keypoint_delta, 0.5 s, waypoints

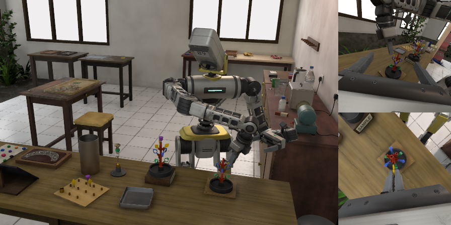R 302 677 1296, -25 94 24, 70 1 72, 4. L 433 632 1373, -90 9 -43, -43 0 90, 110. Base. Camera 1649, 1 33 94, 100 -2 0

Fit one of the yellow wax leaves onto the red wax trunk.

R496510505494498499501498505 L500499500501501500501501500 B500500500
